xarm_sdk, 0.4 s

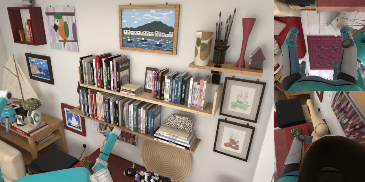R 658 -369 401, 70 27 -66, -9 -89 -46, 20, tips 0 -15 120, 14 0 122, 0 19 122, -19 0 120. L 458 282 735, 0 0 -100, 0 -100 0, 126, tips 0 73 123, 73 0 123, 0 -73 123, -73 0 123. Camera -906 -246 1450, 90 -23 -36, -24 -97 0
right.set_servo_cartesian([658.4, -368.8, 400.7, -145.6, -36.4, -27.7])
right.set_gripper_position(137)
right.move_thumb(0.0, -14.8, 119.5)
right.move_index(14.4, 0.0, 121.6)
right.move_middle(0.0, 18.9, 121.8)
right.move_ring(-18.6, 0.0, 120.4)
left.set_servo_cartesian([457.5, 282.3, 735.3, 180.0, 0.0, 0.0])
left.set_gripper_position(850)
left.move_thumb(0.0, 72.7, 123.1)
left.move_index(72.8, 0.0, 123.1)
left.move_middle(0.0, -72.8, 123.1)
left.move_ring(-72.8, 0.0, 123.1)

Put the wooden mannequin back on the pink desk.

right.set_servo_cartesian([659.9, -411.4, 335.7, -152.1, -34.0, -24.4])
right.set_gripper_position(32)
right.move_thumb(0.0, 9.8, 100.6)
right.move_index(-22.4, 0.0, 84.7)
right.move_middle(0.0, -22.6, 84.7)
right.move_ring(21.3, 0.0, 86.5)
left.set_servo_cartesian([457.2, 282.7, 735.3, 180.0, 0.0, 0.0])
